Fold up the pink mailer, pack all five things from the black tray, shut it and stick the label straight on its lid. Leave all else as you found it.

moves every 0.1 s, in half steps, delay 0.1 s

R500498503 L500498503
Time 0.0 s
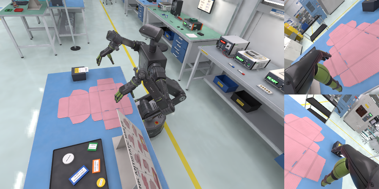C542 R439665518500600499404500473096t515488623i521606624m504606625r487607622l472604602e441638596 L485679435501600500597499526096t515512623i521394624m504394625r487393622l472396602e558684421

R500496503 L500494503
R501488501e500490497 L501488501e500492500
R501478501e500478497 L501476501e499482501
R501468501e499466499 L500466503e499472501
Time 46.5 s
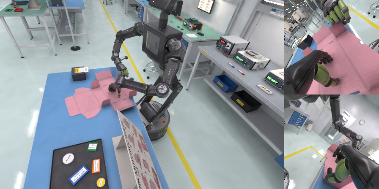C542 R479700522526587457545450426025t517519607i516575608m506543574r490540566l478539560e458650630 L464709480499600500555501416068t516495624i520410625m504414625r488412622l473411609e546659435

R481474486t500500499 Lt499497500i500499500m499498501
R476474482 Lt499493500i501504500m499500500
R471474479t499501499e483490486 Lt500488500i501507500m500501500
R463476476
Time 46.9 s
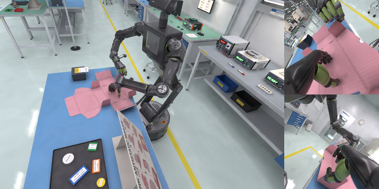C542 R475694519526587457545450426024t519519606i516575608m506543574r490540566l478539560e456648628 L464709481499600500555501416069t515495624i520409625m504415624r488412622l473411609e546659435

R458480472 Lt500489500
R455484467t496499500 Lt500490500
R453492466t494498501 Lt500492500i500506501m499500501
R452498468499500502500t493497501 Lt500493500
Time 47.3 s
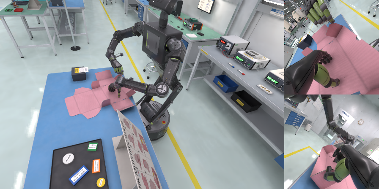C542 R467690514527587458545450426021t521523605i516575608m506543574r490540566l478539560e453648623 L464709481499600500555501416069t516495624i520409625m505415624r488412622l473411609e546658435

R452506468t493495501 Lt500494501i501505501
R455514470t493493501 Lt500495501m500499501
R460520474 Li501504501
R463524476t497492501e492512470
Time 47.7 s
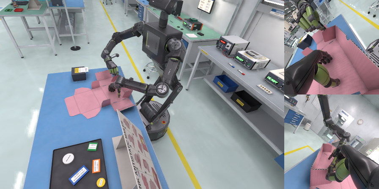C542 R458690508526587457545450426021t514523605i516575608m506543574r490540566l478539560e450651616 L464709481499600500555501416069t516496624i521409625m505415624r488412622l473411609e546658435

R477506481504500501500t497492501 Lt499492501i500506501m499500501
R493478490509502504500t498491501 Lt499490500i500507500
R481462482508506506500t500493501 Lt499488500i500508500m499501500
R452464468505514504500t502496500 Lt499486499i500509500
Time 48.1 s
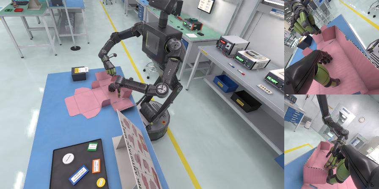C542 R454686505522589461545455423029t512515607i516575608m506543574r490540566l478539560e447647613 L464709481499600500555501416068t516496624i521409625m505415624r488412622l473411609e546659435

R429478459502518501500t505503499 Lt500486500i500508501
R418490453498520499500t504505499e485496462 Lt499488500
R415496451496522499500 Lt499491501i500507501m500500501
R413496453497524500500 Lt499493501i500506501
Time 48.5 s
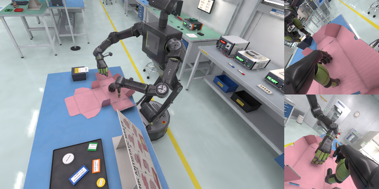C542 R437683496517589457533454417025t517518606i516575608m506543574r490540566l478539560e444647605 L464709480499600500555501416068t516495624i521409625m504415624r488412622l473411609e546658435

R415496454497522500500t500501500 Lm500499501
R413496453496522499500 Lt499493500i500505500
R415500454496522499500 Lt499489500i500507500m500500501
R415500454494522501500e492496443 Lt499487500i500508500
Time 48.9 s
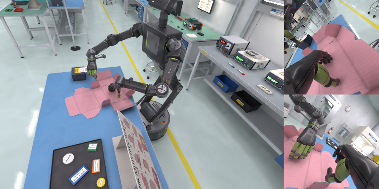C542 R418683486510588453518452414024t517519606i516575608m506543574r490540566l478539560e442648593 L464709480499600500555501416068t516496624i521409625m505416624r488412622l473411609e546658435

R426518459497520500500
R443544466497516500500 Lt499489500i500507500
R468568479499510502500 Lt499491500
R487578493 Lt499492501i500505501m499499501
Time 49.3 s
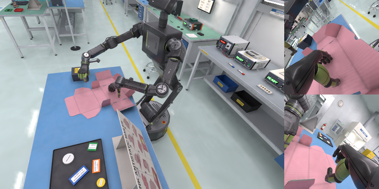C542 R405691479505587450508450414024t517519606i516575608m506543574r490540566l478539560e443651581 L464709480499600500555501416068t517496624i521410625m505415624r488412622l473411609e546658435

R503568502 Lt499493501
R514550508 Lt498494501i500504501
R517528510
R519512511 Lt499491500i500506500
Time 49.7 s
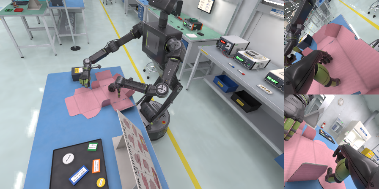C542 R407702480505587450508450414024t517519606i516575608m506543574r490540566l478539560e447656580 L464709480499600500555501416067t517495625i521410625m504415625r488412622l473411609e546658435

R519498508500498500500 Lt499488500i500507500m499500500
R515486506500492500500 Lt499487499m500501500
R518480506501486498500 Lt499488500
R520476507501484498500e487484511 Lt499489500i500506501m500500501
